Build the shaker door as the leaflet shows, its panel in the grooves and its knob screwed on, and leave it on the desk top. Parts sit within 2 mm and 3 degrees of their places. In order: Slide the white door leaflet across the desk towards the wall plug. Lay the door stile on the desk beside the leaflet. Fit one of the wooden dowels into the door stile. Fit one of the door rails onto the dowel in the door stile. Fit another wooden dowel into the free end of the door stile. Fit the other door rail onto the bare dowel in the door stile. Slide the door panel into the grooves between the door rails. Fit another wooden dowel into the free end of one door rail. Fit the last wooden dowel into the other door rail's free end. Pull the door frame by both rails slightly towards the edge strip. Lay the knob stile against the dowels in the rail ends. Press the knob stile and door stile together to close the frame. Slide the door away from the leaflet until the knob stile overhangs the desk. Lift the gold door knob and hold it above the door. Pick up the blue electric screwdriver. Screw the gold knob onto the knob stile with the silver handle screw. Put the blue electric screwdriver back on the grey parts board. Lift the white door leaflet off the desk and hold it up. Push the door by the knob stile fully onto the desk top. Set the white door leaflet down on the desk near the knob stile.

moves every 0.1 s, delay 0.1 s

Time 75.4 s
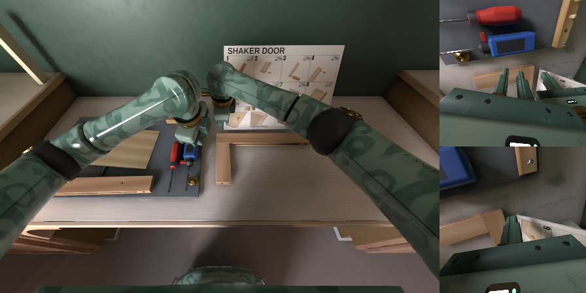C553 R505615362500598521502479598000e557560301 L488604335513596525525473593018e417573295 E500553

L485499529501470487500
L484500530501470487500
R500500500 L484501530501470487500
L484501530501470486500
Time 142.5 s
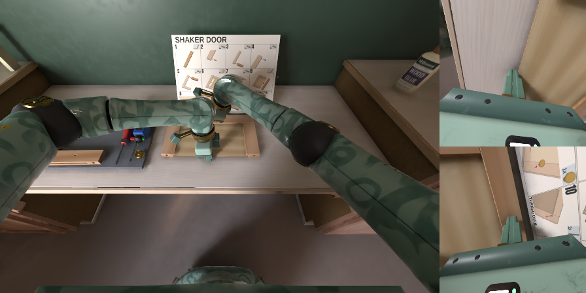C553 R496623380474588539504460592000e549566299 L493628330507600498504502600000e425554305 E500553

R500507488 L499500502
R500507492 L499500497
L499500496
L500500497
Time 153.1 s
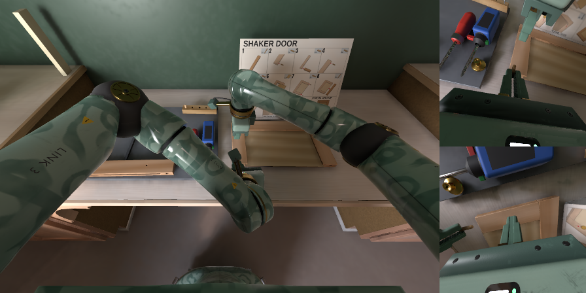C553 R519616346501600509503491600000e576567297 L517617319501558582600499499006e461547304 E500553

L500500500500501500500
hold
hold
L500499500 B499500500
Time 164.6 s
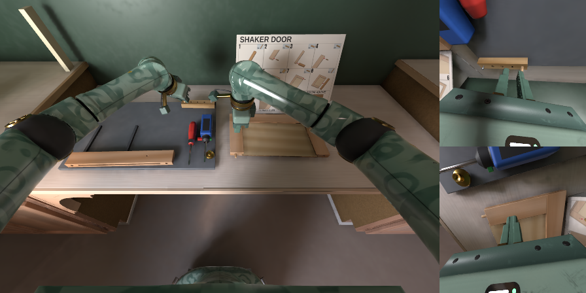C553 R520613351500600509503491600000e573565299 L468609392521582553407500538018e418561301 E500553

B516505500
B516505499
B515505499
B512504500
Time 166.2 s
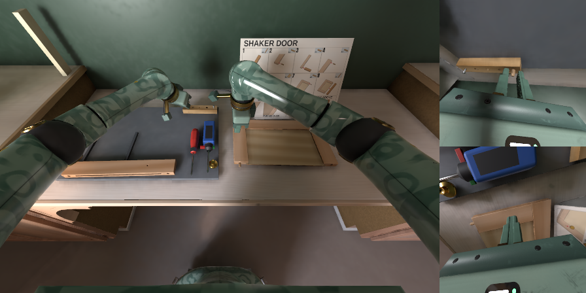C553 R520613351501600509503491600000e573565299 L468618393522582553408500538018e422565300 E500553

L500501499
hold
L500501499500500500482
hold
hold
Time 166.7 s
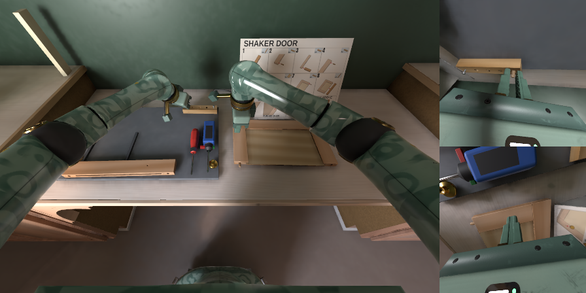C553 R520613351501600509503491600000e573565299 L468618393522582553408500538007e422565300 E500553

hold
hold
hold
hold
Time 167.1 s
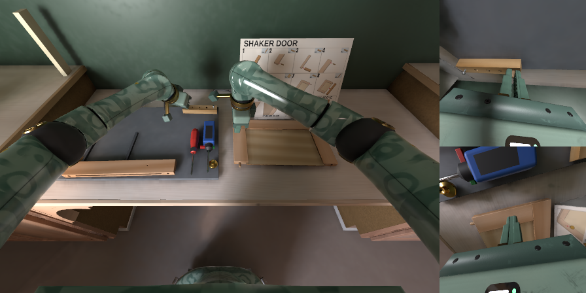C553 R520613351501600509503491600000e573565299 L468618393522582554408500538006e422565300 E500553

hold
hold
hold
hold
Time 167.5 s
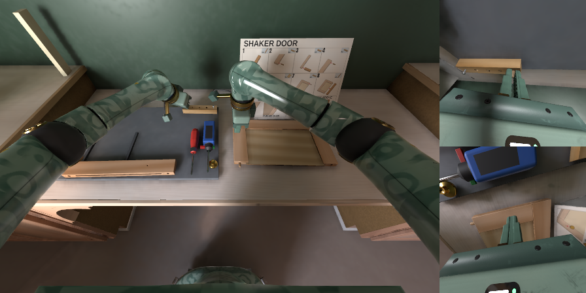C553 R520613351501600509503491600000e573565299 L468618393522581554408500538006e422565300 E500553

hold
hold
hold
hold
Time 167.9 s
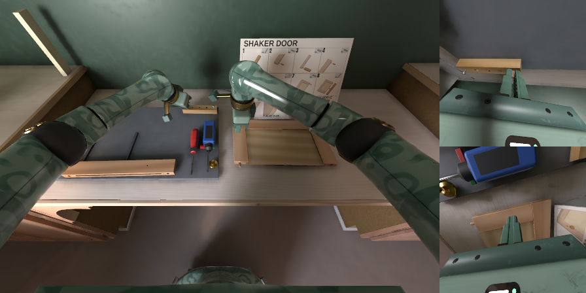C553 R520613351501600509503491600000e573565299 L468618393522581554408500538006e422565300 E500553

hold
hold
L500492499
L500481499
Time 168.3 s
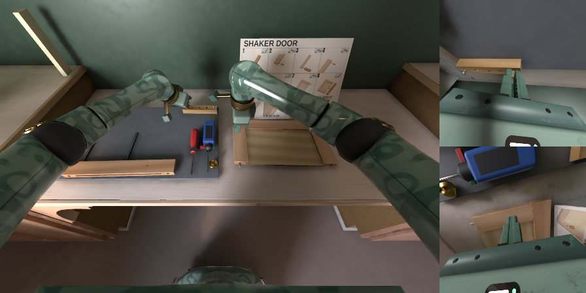C553 R520613351501600509503491600000e573565299 L468618393522581554408500538006e422565300 E500553

L500468500
L500464500
L500475500
L500490500
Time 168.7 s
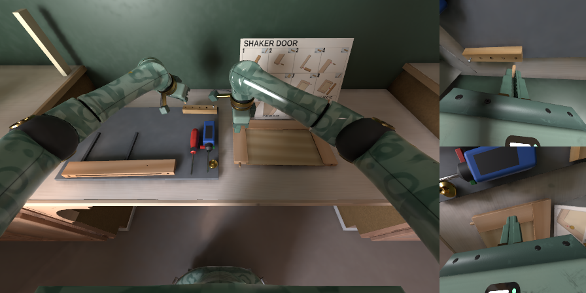C553 R520613351501600509503491600000e573565299 L468608393522582553408500538006e419561301 E500553

hold
hold
hold
B499495500
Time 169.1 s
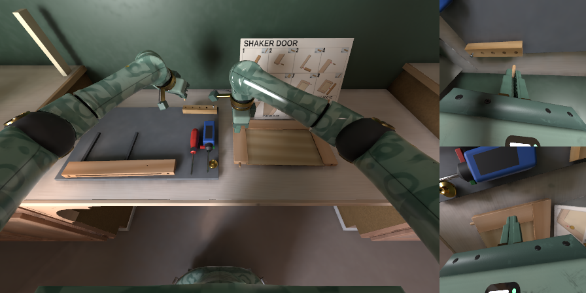C553 R520613351501600509503491600000e573565299 L468605393522582553408500538006e419560301 E500553

B497487500
B494477501
B491468501
B489459501
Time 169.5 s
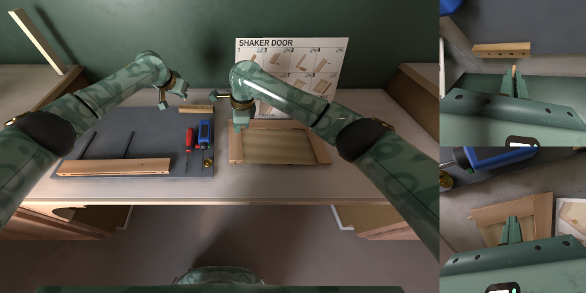C553 R520613351501600509503491600000e572565299 L468606393522582553408500539006e418560302 E500553

B487452501
L501499499 B486447501
B485443501
B484440501
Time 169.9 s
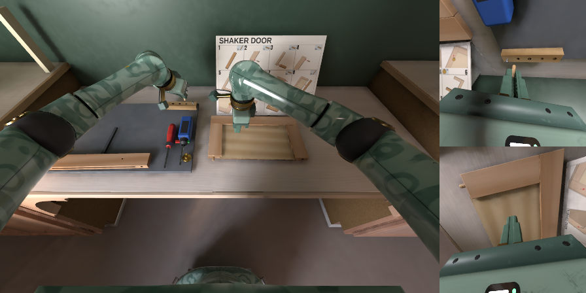C553 R520613351501600509503491600000e570565299 L468605393522582553408500538006e416560302 E500553

B484439502
B484441502
B485444501
B486448501
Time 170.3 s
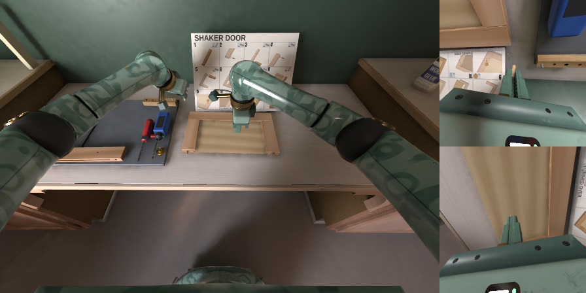C553 R520613351500600509503491600000e570565300 L468605393522582553408500538006e416560302 E500553

B488453501
B490460501
B492469500
B494479500
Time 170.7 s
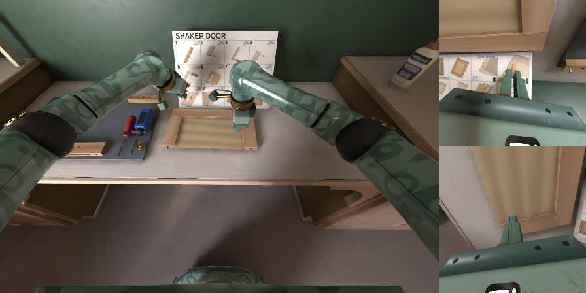C553 R519613351500600509503491600000e571565299 L468605393522582553408500538006e417560302 E500553

B497488500
hold
hold
hold
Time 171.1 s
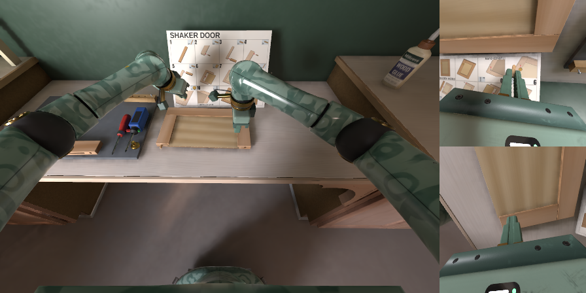C553 R520613351500600509503491600000e573565299 L468605393522582553408500538006e419560301 E500553

hold
hold
hold
hold
R510491505 L513498480500510509500
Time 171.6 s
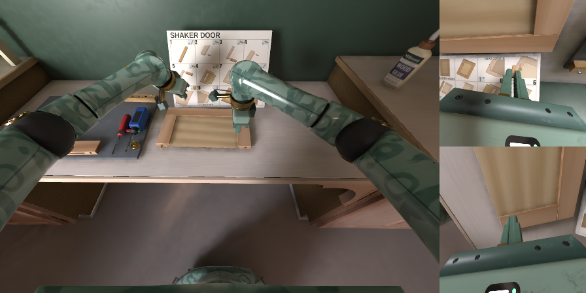C553 R520613351501600509503491600000e573565299 L468605393522582553408500538006e419560301 E500553

R520485511500501500500 L526497460501521518500
R520495513 L529497451501525523500
R513512510 L524498453501525523500
R506517507 L521499456501525523500
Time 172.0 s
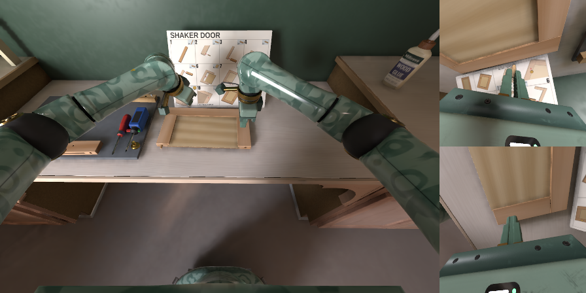C553 R525610355501600509504491600000e576563299 L475605380517585550421482558006e416560301 E500553

R503511504 L520499458501526523500
L521499460501526523500
R501500500 L522500463502526522500
L522501467502526522500e514491507
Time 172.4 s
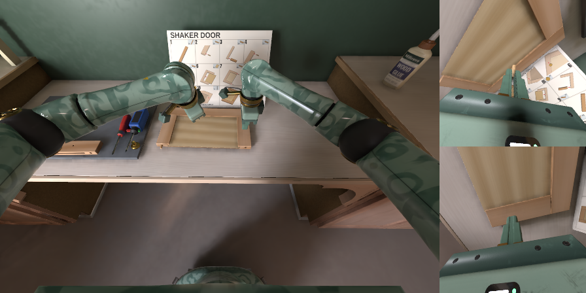C553 R527615357501600508504492600000e575565298 L484604363507587549456459580006e416558301 E500553

L522502469503526522500e517491507
L522502470503525522500
L523503472503525522500
L523504474503526521500
